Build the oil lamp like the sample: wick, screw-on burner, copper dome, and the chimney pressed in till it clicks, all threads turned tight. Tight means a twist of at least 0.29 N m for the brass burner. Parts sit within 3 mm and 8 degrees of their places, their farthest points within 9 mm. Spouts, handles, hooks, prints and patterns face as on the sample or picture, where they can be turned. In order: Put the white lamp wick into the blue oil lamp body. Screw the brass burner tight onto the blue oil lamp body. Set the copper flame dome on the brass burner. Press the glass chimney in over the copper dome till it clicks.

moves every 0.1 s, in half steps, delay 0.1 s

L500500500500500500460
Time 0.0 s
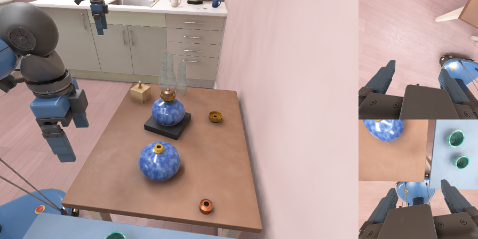C539 R445582330500600500510500401094e372546308 L402582532500600500510500400094e358519465

L505502493500500498460
L512504483500498496460
L529512465499496494500
L547520444501494488460
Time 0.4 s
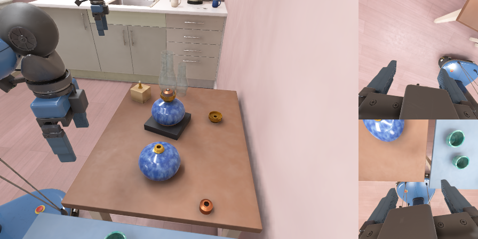C539 R445582330500600500510500401094e372546308 L404583530502600500511500401083e358521464

L562526426503490484465
L570530413502488482500
L576532407504490482500
L578534407504490482500
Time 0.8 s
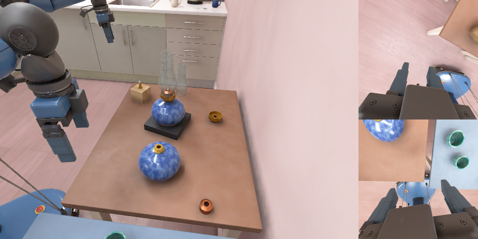C539 R445582330500600500510500400094e372546308 L418589513514599503518500402040e358532452

L578534409504488480500
L576532409504488480500
L576532409504490480500
L576532409504490480500
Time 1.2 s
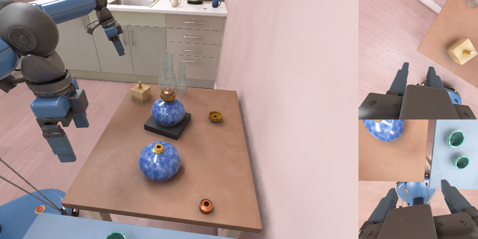C539 R445582330500600500510500401094e372546308 L435596492528596508526500404040e358541437

L576532409506488481500
L576530409506488481500
L569528417505490484500
L556524431505492486500
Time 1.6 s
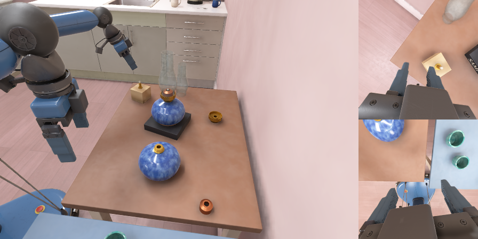C539 R445582330500600500510500401094e372546308 L452603471540590515535500406040e358546425

L542518450505494488500
L527510467
R498498500 L513504485502498496500
L504500496
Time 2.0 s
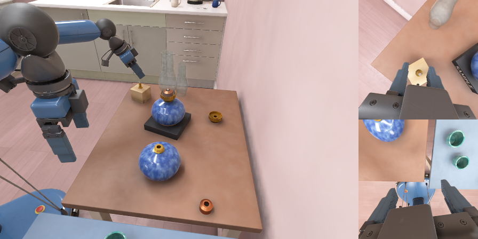C539 R445582330500600500510500401094e372546308 L460607461546587519538500408040e360546420

hold
hold
hold
L497498492
L495502484
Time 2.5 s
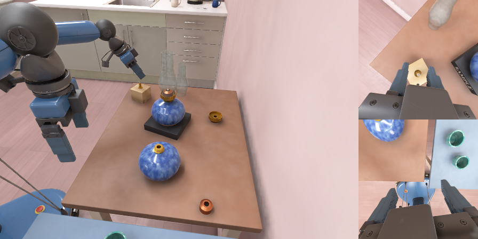C539 R445582330500600500510500401094e372546308 L460607461546586520539500408040e360546419

L495514488500502500500
L498530496
L498542500
L500546500
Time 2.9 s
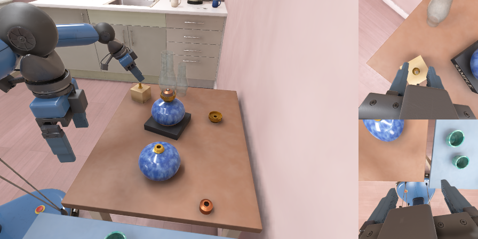C539 R445582330500600500510500401094e372546308 L460610459546586519538500408040e359547418

L500538500
L500524500
hold
L498502500
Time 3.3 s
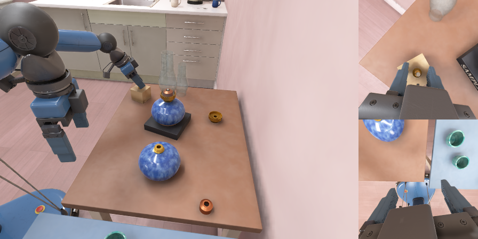C539 R445582330500600500510500401094e372546308 L460619459546586519538500408040e361546419

hold
hold
L500500500500500500468
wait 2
L500498498
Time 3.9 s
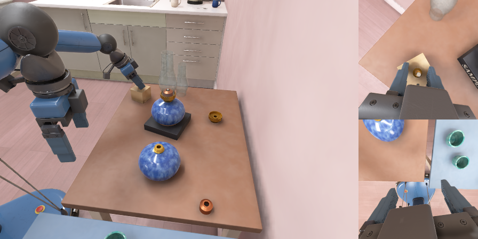C539 R445582330500600500510500401094e372546308 L460619459546586519538500408040e361545419

hold
hold
hold
hold
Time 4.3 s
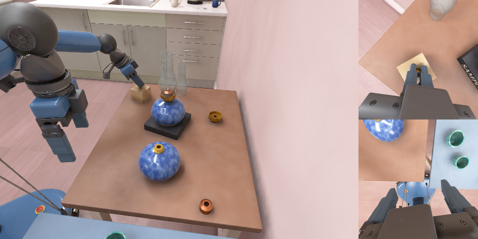C539 R445582330500600500510500401094e372546308 L460619459547586519538500408010e361546419

L500500500500500500497
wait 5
L500488500
L500472500
L500446500
L496424498
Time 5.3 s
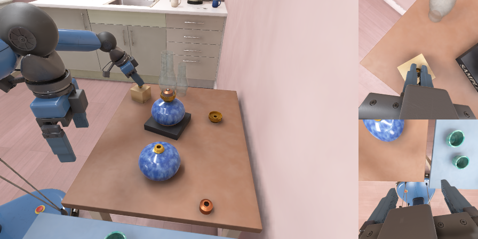C539 R445582330500600500510500401094e372546308 L460616459546586519538500408010e360546419

L485410491
L468408483500500498500
L451412474502500496500
L439418467503502494500
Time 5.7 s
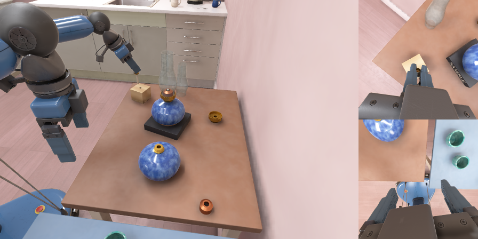C539 R445582330500600500510500401094e372546308 L456598457547586519538500408010e354550416

L432420464503502492500
L434422464503502492500
L441434467501502494500
L451448474502502496500
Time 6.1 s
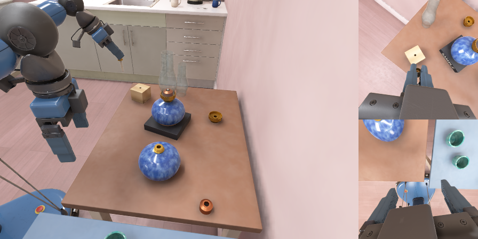C539 R445582330500600500510500401094e372546308 L442580450552583521537500407010e340555410

L468464483
L481480490
L491490495500500498500
hold
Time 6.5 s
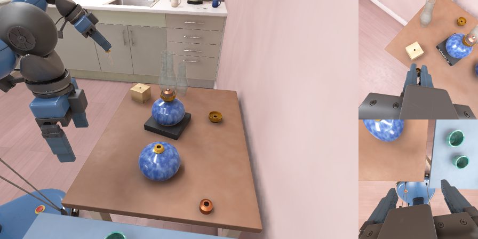C539 R445582330500600500510500401094e372546308 L434571445554581521536500407010e334557408

L500500500500500500500
hold
hold
B502503497
B506510492
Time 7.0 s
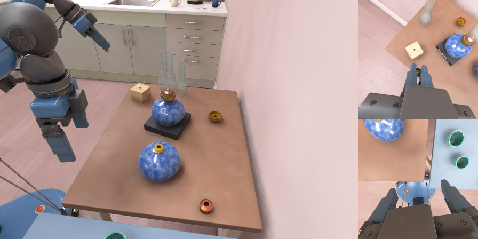C539 R445582330500600500510500401094e372546308 L434571445555581521536500407010e334557408

B511517486
B516524481
B520529477
B524535472
